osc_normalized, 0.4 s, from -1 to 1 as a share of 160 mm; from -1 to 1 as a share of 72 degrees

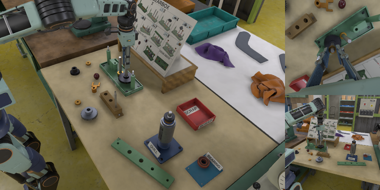R 609 -118 143, 0 0 -100, 39 92 0, 26. Base. Camera 65 -837 826, 48 52 -71, 76 -64 5

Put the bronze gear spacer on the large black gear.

[0.000, 0.002, -0.267, 0.000, 0.000, 0.000, 0.76, 0.000, 0.000, 0.000]
